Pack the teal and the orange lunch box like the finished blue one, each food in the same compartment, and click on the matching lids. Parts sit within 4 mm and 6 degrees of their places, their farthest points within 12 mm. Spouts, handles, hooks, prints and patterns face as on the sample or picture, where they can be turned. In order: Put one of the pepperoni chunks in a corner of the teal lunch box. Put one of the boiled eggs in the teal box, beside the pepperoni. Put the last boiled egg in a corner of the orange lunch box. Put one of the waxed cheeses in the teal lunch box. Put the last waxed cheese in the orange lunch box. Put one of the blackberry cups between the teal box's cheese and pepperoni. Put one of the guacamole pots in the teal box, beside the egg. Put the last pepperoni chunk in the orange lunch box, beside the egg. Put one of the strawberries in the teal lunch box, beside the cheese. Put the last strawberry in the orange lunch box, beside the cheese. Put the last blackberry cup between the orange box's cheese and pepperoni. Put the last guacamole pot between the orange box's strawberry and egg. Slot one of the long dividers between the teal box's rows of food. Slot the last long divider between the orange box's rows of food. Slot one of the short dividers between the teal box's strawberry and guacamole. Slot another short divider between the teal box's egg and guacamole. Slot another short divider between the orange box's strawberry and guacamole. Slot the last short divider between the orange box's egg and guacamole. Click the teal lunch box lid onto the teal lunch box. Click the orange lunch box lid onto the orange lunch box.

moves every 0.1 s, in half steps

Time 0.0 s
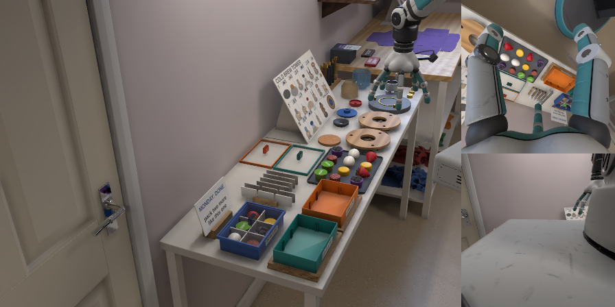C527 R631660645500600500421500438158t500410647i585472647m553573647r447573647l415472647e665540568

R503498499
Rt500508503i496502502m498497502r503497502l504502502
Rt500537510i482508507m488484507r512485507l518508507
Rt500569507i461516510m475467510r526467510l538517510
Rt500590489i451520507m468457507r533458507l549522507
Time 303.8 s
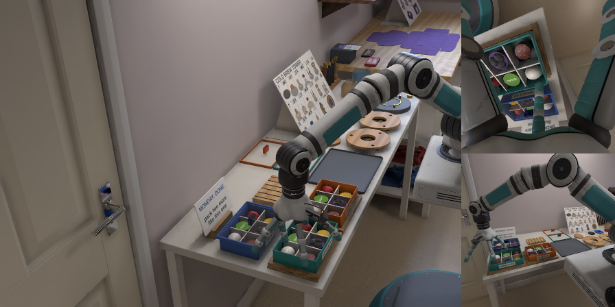C527 R535718537500600501401500517158t500381627i612464629m569595629r488522655l413472646e618620585

R501534502
R503532501500500500500
R503528501
R503520501
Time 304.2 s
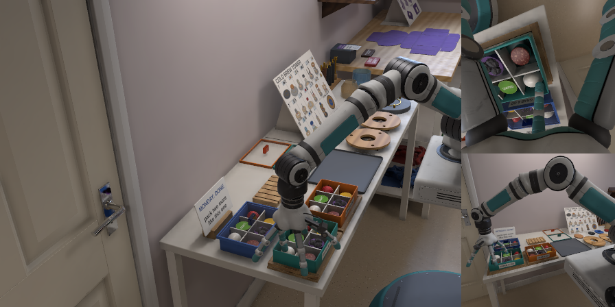C527 R535725537501600500401500516158t500381627i612464629m569595629r488522655l413472646e616623584

R504508502
R505500504
R504500507
R504500507
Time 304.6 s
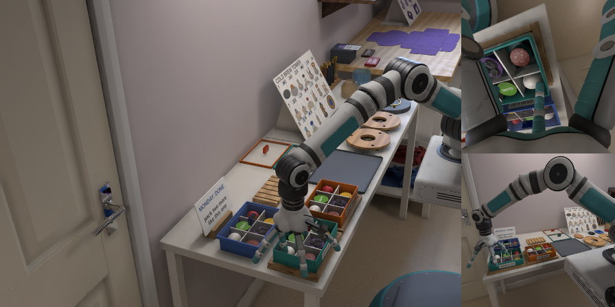C527 R535726537500600500401500516157t500381627i612464629m569595629r489522655l413472646e616622584

R506500506
R506500506
hold
hold
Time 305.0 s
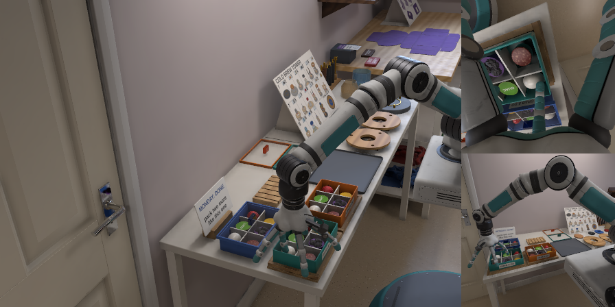C527 R535726538500600500401500516157t500381627i612464629m569595629r490522655l413472646e616622585

R503500501
R502498499
R502490499
R503478501
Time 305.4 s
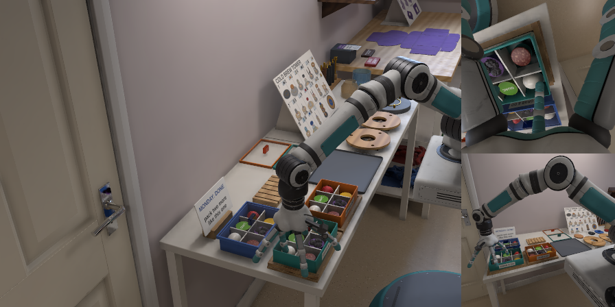C527 R535726537500600500401500516158t500381627i612464629m569595629r488522655l413472646e616622585

R503456501
R501444502
R503450501
R503466501
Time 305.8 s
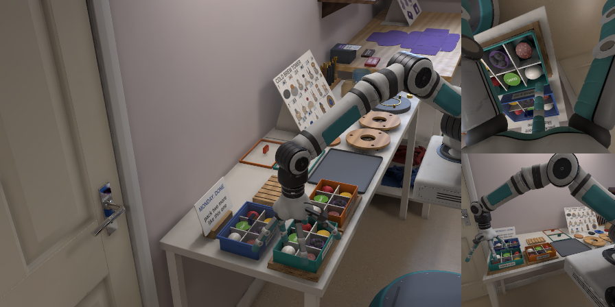C527 R535716538500600500401500516158t500381627i612464629m569595629r488522655l413472646e618619586

R503482501
R501490502
hold
hold
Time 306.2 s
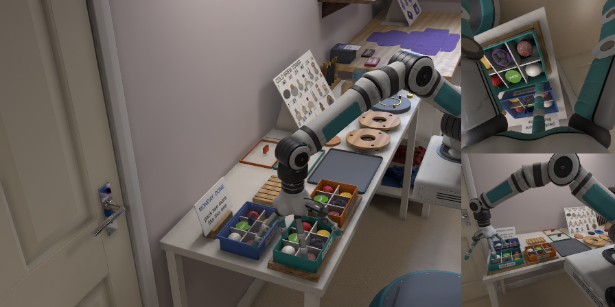C527 R535714538500600500401500516158t500381627i612464629m569595629r488522655l413472646e619618586

hold
R508500509500492500500
R515500519499482498500
R521500534498466497500
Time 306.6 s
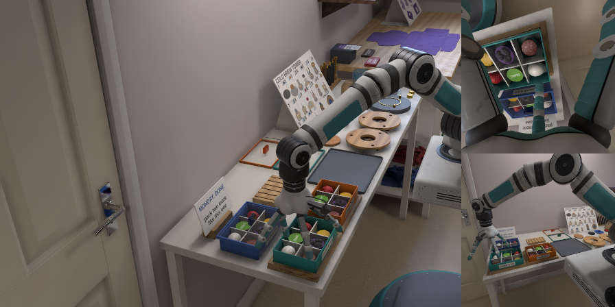C527 R537714540501600500400501506158t500381627i612464629m569595629r488522655l413472646e620617587

R527504547498452497500
R531504552498444497500
R531504552498440494500
R531506552498438494500
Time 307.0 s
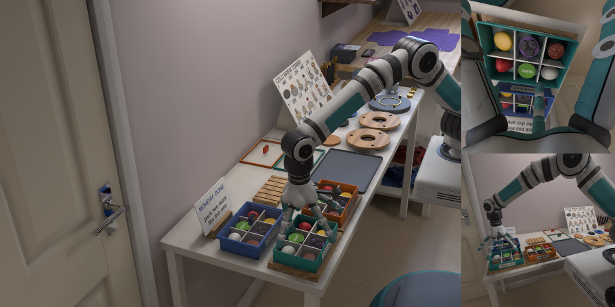C527 R543716552505600499407505463158t500381627i612464629m569595629r488522655l413472646e623611593

R529506550497436495500
R531504552494436494500
R531504552494438494500
R531504552495442496500
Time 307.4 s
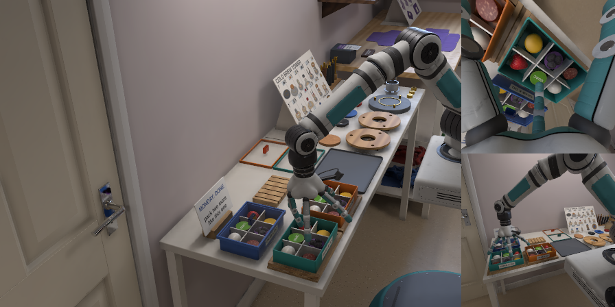C527 R549717563509600498435505424158t500381627i612464629m569595629r488522655l413472646e626607598

R531504549495448496500
R525502539496466498500
R517502527499484498500
R510500515
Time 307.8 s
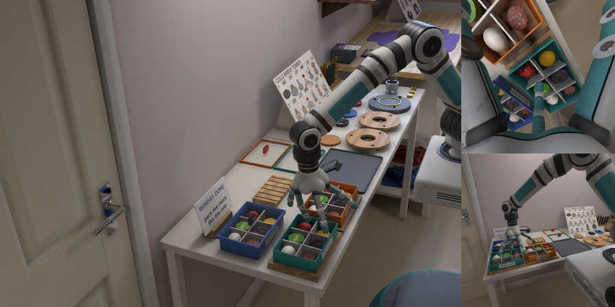C527 R554718570512599498454504411158t500381627i612464629m569595629r488522655l413472646e629604602

R504498507
R504498502500500500500
hold
hold
R503502501498508501500
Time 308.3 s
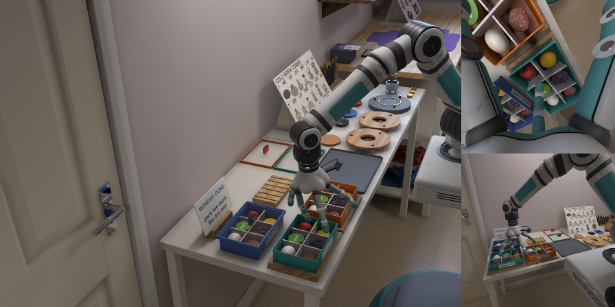C527 R554718571512599498454504411158t500381627i612464629m569595629r488522655l413472646e629603602

R503510498497516502500
R505520497493526504500
R505530497492530505500
R503534498493520504500
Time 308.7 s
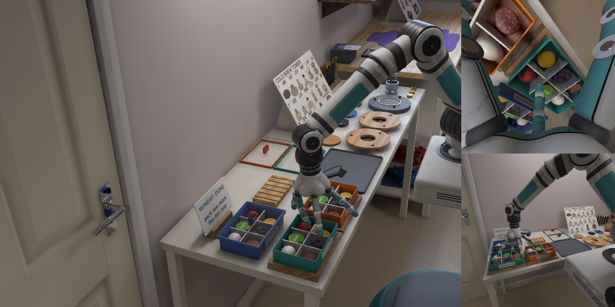C527 R554723570508599492439499421158t500381627i612464629m569595629r488522655l413472646e629603603

R502534499
R503528501500502500500
R504520502
R504510502
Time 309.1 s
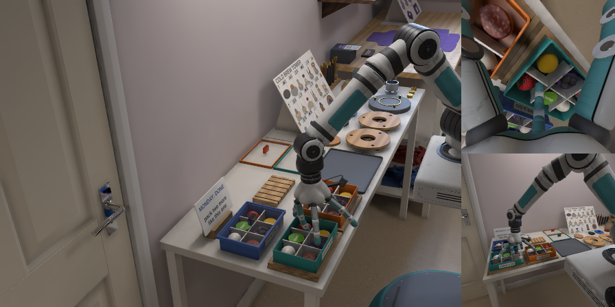C527 R554730570508599491436498423158t500381627i612464629m569595629r488522655l413472646e626605602

R502502503
R500498504
R500496504
hold
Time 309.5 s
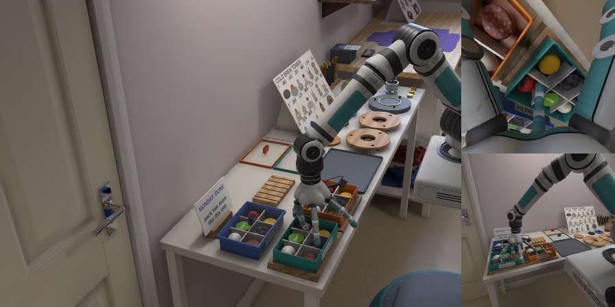C527 R554730570508599491436498423158t500381627i612464629m569595629r488522655l413472646e626605602

hold
R502498499
R503496498
R503486498
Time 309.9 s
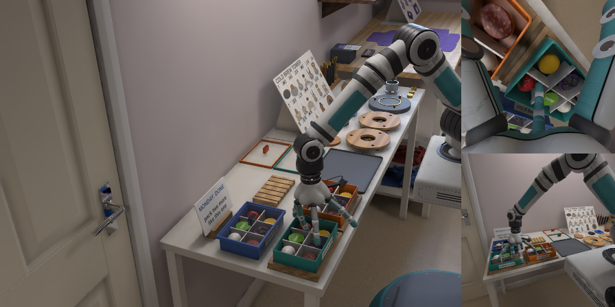C527 R554730570508599491436498423158t500381627i612464629m569595629r488522655l413472646e626605602

R503470501
R503446501
R503430501
R503438501
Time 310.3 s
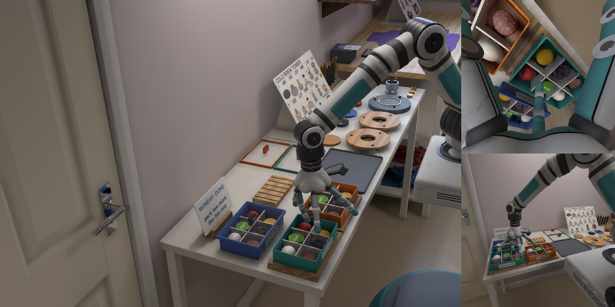C527 R554718570507599491436498423158t500381627i612464629m569595629r488522655l413472646e631602604

R503458501
R503478501
R501490502
R500494500
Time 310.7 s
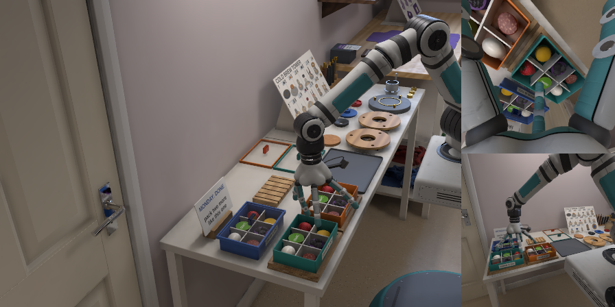C527 R554714570507599491436498423158t500381627i612464629m569595629r488522655l413472646e633600605

hold
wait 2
Rt500501501m499499501r497503501l499499500
Rt500508507m495494506r487516502l492497496
Rt500518514m490486512r475531500l484495491
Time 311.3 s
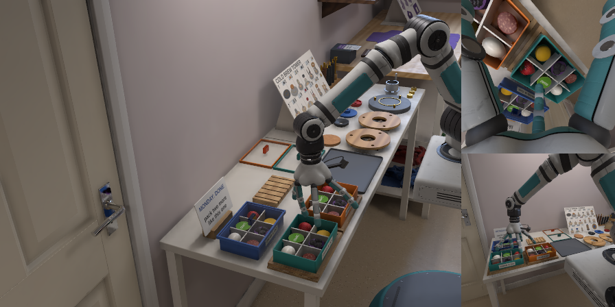C527 R554714570507599491436498423158t500386632i612464629m566592633r481530657l409470644e633600605

Rt500524516i501499500m486481515r469539495l479493486
Rt500521512m488484512r473534491l484495489
Rl488496491
Rr489514493l494498495
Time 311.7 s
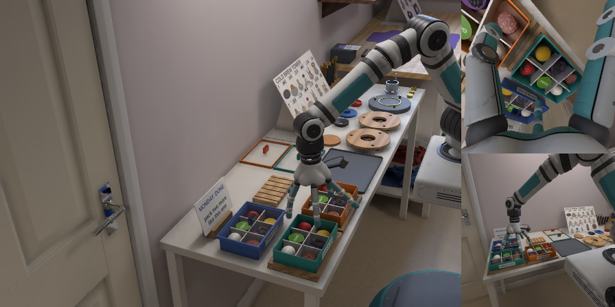C527 R554714570507599491436498423158t500410646i613463629m554574646r452567650l389464630e633600605

Rt500501501
hold
R504498510t500505500m498497500r501499499
R503498527t500508500m496494500r504495500
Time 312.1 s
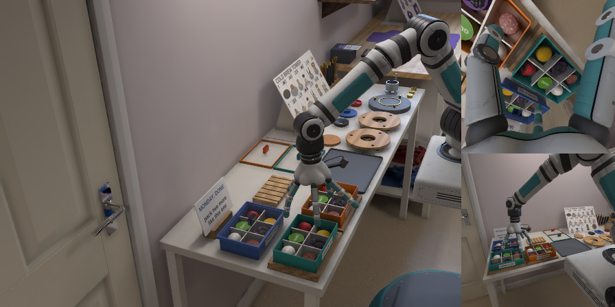C527 R554714571508599491436498423158t500413647i613463629m552571647r449571647l387463629e633600605

R504498554500508500500t500510500m494492500r505492500
R505498587502520499500t500510500m494491500r506492500
R504500611504528500500t500508500m494491500r506492500
R505500623504534500500t500506500m494491500r506492500
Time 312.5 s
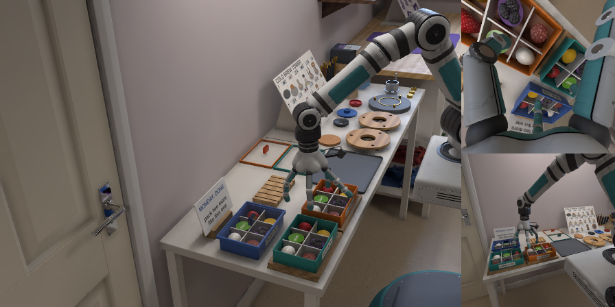C527 R555714592506599491424499435133t500425647i613463629m544560647r456561647l387463629e636598611

R506500624506538498500t500505500m494491500r506491500
R506500624506540498500t500505500m494491500r506491500
R505500623507542500500t500506500m493491500r506491500
R505498623507542500500t500507500m493491500r507491500
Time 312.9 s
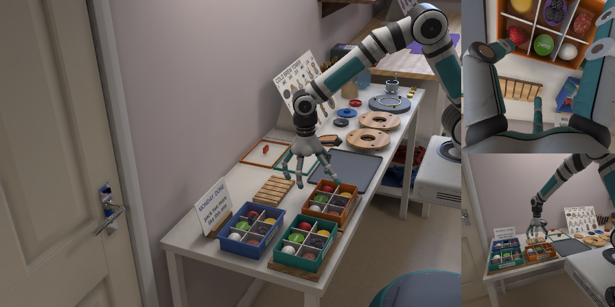C527 R555714619505600493408502462112t500432647i613463629m536550647r463550647l387463629e638596620

R506498624507542500500t500508500m493491500r507491500
R506500624507544500500t500508500m493491500r507491500
R506500624506544501500t500508500m493491500r507491500
R506500624506544501500t500508500m493491500r507491500
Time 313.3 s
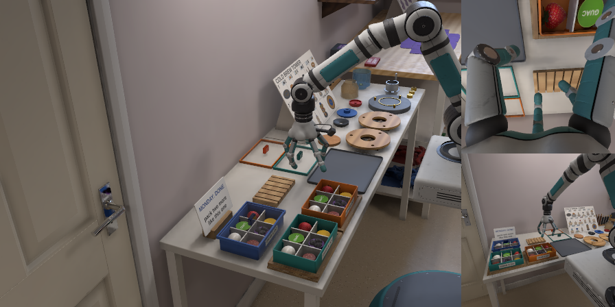C527 R556714647503600496400503495087t500442647i613463629m528539647r471539647l387463629e638597629

R505500623506542501500t500509500m493490500r507490500
R505500623504542500500t500510500m493490500r507490500
R506500624506540501500t500510500m493490500r507490500
R506500624506538501500t500511500m493490500r507490500
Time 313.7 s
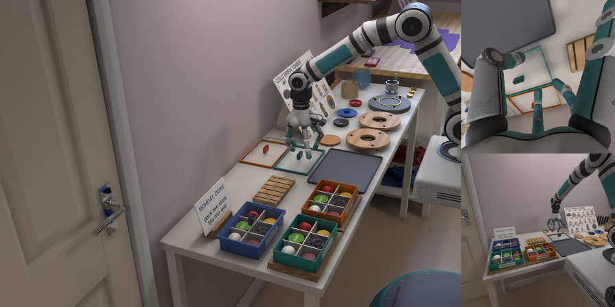C527 R557715675502600498404502526060t500454647i613463629m520528647r480528647l387463629e636599638

R505508616504536502500t500511499m493490499r507490499
R505526604504532502500t500511499m493490499r507490499
R503538576504524502500t500511500m496495500r504495500
R502538537t500511500m497496500r503496500
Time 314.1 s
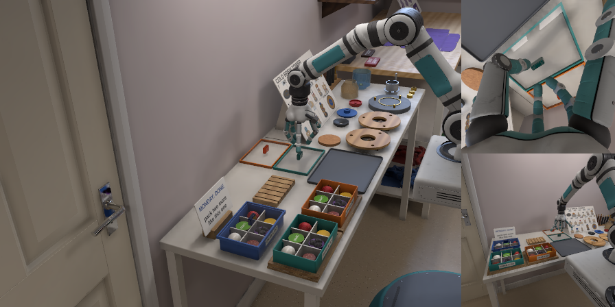C527 R557721695500600499411500546036t500468647i613463629m513518647r486519647l387463629e632605648

R503526508t500511500m498497500r502497500
R503512501t500511500
R502502499500500500500t500505498i499501501m496495498r504494498l501500501
R502500499t500501500i500501500m500499500r501499500l499500500
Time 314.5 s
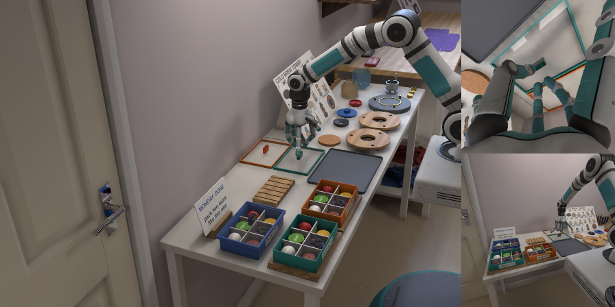C527 R557724695500600500411500546022t500479646i612464630m510514646r489514646l387463629e630607650

Rt500501500i500500499
Rt500505498i499500500m498497498r502497498l502501502
Rt500500501i501499499m501501500r499501500l501500500
Rt500500501m500501500r500500499
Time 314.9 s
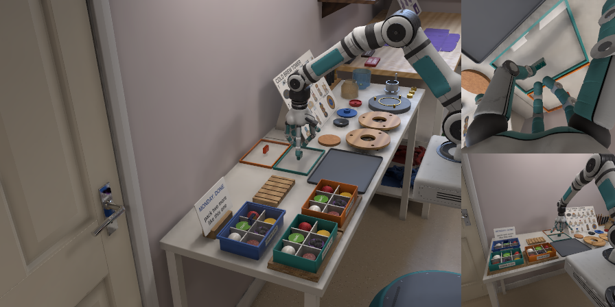C527 R557724695500600500411500546020t500480646i612463629m510514646r490514646l390464632e630607650

Rm502503501r498502501l497499497
R502506499t500501500l498499498
R503522498501502502500
R502538496l496499496
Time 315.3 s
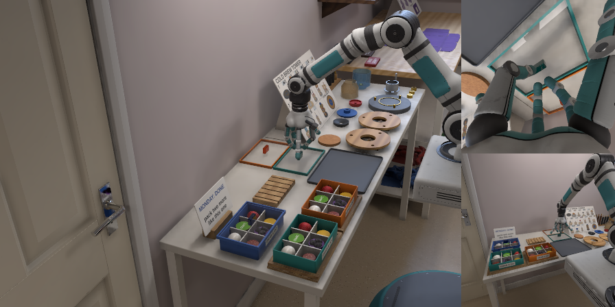C527 R557728695500600500412500547023t500480647i613463629m512516646r489515646l391464632e629607650

R503548498
R503544498
R503532501
R501516502
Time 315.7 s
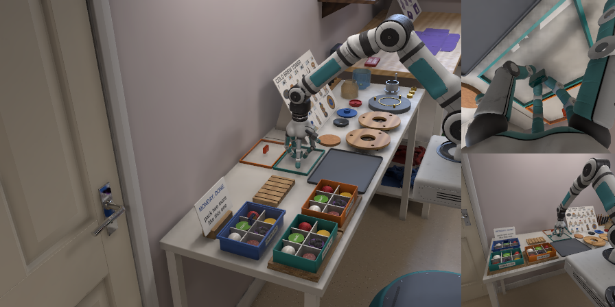C527 R557737694500600500412500547023t500481646i613463629m512516646r489515646l390464632e626611652

hold
hold
R502498499
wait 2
Rt500502500m499499500r501500500l497499497
R503498501t500505500m497496500r503497500
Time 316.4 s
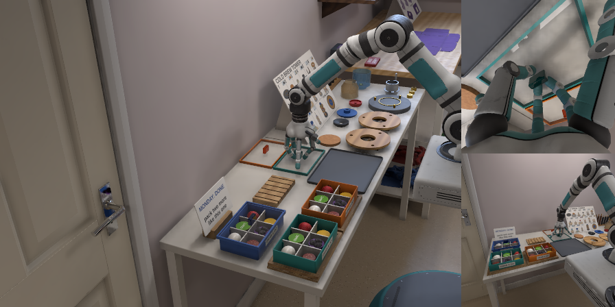C527 R557737694500600500412500547022t500481646i613463629m512516646r489515646l390464632e626611652

hold
Rt500505500m497496500r502496500
Rt500505500m497496500r503496500
Rt500505500m497496500r503496500
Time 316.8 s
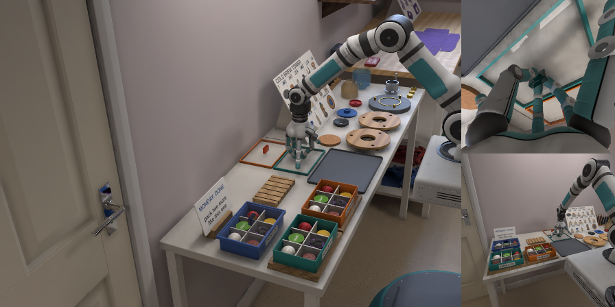C527 R557737694500600500412500547013t500486647i613463629m509512647r491512647l390464632e626611652

Rt500504498m498497498r502497498
Rt500512492i496502504m493491493r506491493l500499500
Rt500520486i494502505m489485488r510485488l503501503
Rt500522484i494502505m488483487r511483487l506502505
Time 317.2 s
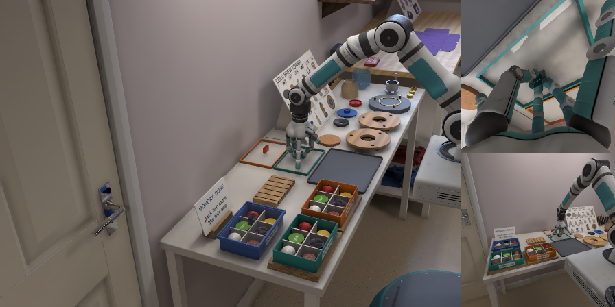C527 R557737694500600500412500547009t500488646i610464632m507511646r493511646l391464632e626611652

Rt500522485i494502505l507503506
Ri494502505m490483488l506502505
Ri494502505l505502504
Ri494502504
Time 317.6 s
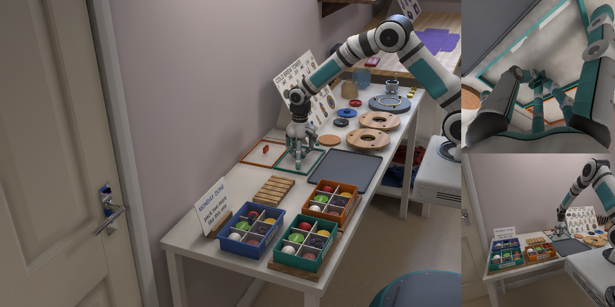C527 R557737694500600500412500547008t500489646i603466637m507511646r493511646l398467638e626611652

Ri494502504
R503494501i494502504
R503480501i494502504
R502460499
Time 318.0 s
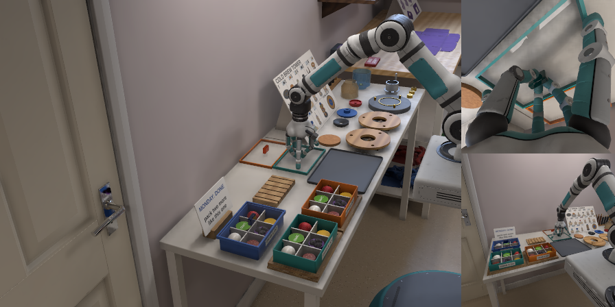C527 R557735694500600500412500547008t500489646i596469642m507511646r493511646l400468640e626610652

R502428499
R500404493
R499418453
R495450411i500500499m491482488r510483488l501500500
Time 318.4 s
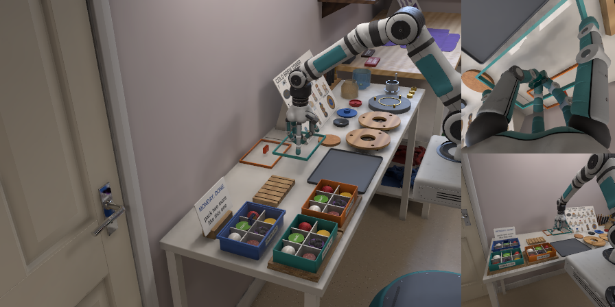C527 R557719690499600500412499547008t500489646i593470644m507511646r493511646l400468640e633603646

R492478387
R492492379i499500500
R493498377i497501501m491482487r509483488l504501502
R493498377i496501502l506502503
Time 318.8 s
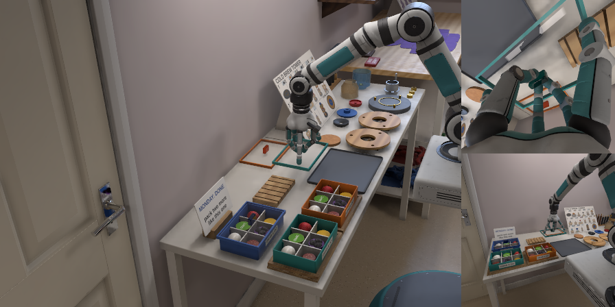C527 R555716664500600501412499547008t500489646i592470644m507510646r493511646l402468641e636598635

R493498377
R491498378l505502503
R492498379l505502502
R494498378
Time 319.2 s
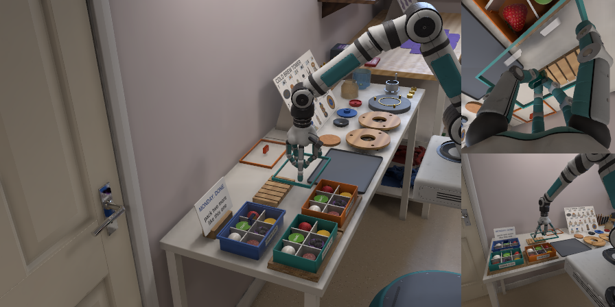C527 R552716636500600501412499547008t500489646i589471645m507510646r493510646l409471644e637597625

R493498377
R493498377
R492498379
R492498379
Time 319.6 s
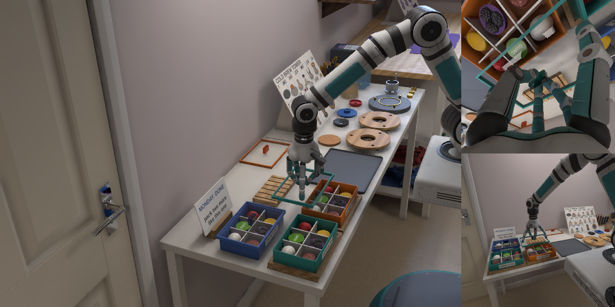C527 R550716608500600501412499547008t500489646i589471645m507510646r493510646l411472645e636597616

R493498377
R493498377
R492498379
R492498379
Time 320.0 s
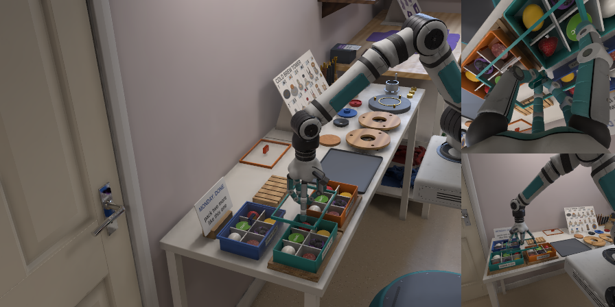C527 R548716581500600501412499547008t500489646i589471645m507510646r493510646l411472645e632601606

R494498383
R494498394
R495502425m492482487r508482488
R499504458
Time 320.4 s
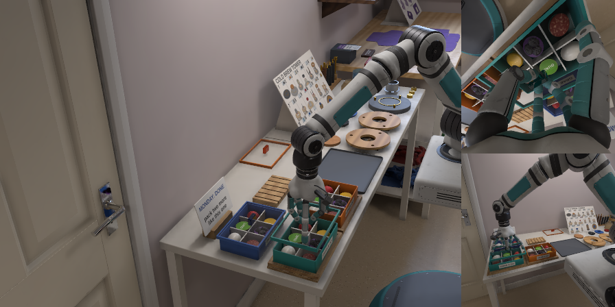C527 R546717558500600501412499547008t500489646i589471645m507510646r493510646l411472645e628606597

R501502483
R501500494
R502500499
hold
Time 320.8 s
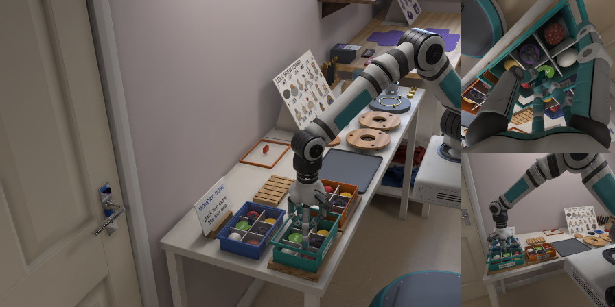C527 R546718555500600500412500547008t500488646i589471645m507510646r493510646l411472645e627607595

hold
R501508502m493482488
R501520502499498498500
R501520502
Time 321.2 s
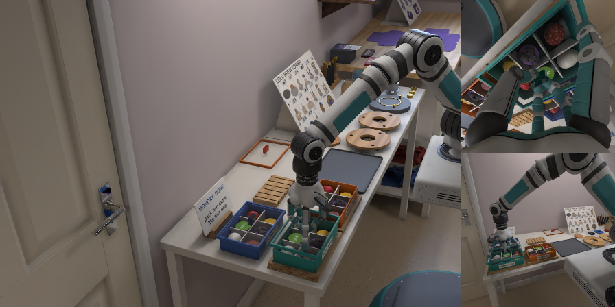C527 R546720555500600500411500546008t500488646i589471645m507510646r493510646l411472645e626608595

R501514502500500500500
R503510501
R503510501
R503512501
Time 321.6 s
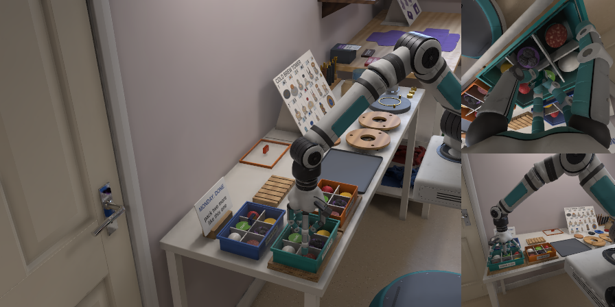C527 R546724555500600500411500546008t500488646i589471645m507510646r493510646l411472645e625609594

R503512501
R503516501
R503522501
R503528501m489484488r511484488
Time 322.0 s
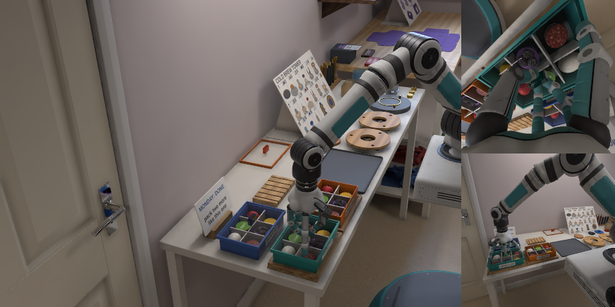C527 R546724555500600500411500546008t500489646i589471645m507510646r493510646l411472645e624609594

R503532501
R503532501
R503530501
R503516501
